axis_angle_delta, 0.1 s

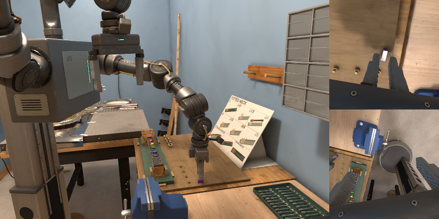R 381 -279 1343, 0 0 -100, -70 -72 0, 110. L 588 10 934, 0 0 -100, 14 -99 0, 17. Base. Camera 577 -877 1417, -13 96 -23, 99 13 -4

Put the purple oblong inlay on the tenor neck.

right position: 0.0 -0.1 0.0
left position: 0.0 0.0 0.0; rotation: 0.42 -0.80 0.43 0.1
base: 0.0 0.0 0.0
